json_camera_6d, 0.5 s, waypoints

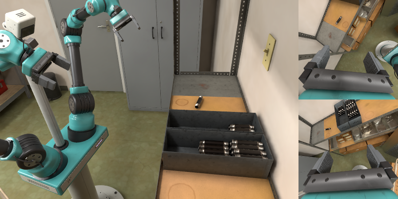R -308 -85 748, 86 47 21, -23 71 -66, 94. L -99 -336 1100, 56 83 2, -82 55 14, 94. Camera 649, -7 -83 -56
{"right": {"position": [-0.308, -0.085, 0.748], "rotation": [0.456, -0.522, -0.721, -0.229, 0.714, -0.662], "gripper": 0.094}, "left": {"position": [-0.099, -0.336, 1.100], "rotation": [-0.111, 0.095, -0.989, -0.824, 0.548, 0.144], "gripper": 0.094}}

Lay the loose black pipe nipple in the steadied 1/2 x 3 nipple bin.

{"right": {"position": [-0.286, -0.077, 0.752], "rotation": [0.448, -0.464, -0.764, -0.238, 0.762, -0.602], "gripper": 0.042}, "left": {"position": [-0.070, -0.314, 1.094], "rotation": [-0.261, 0.264, -0.929, -0.793, 0.490, 0.362], "gripper": 0.056}}
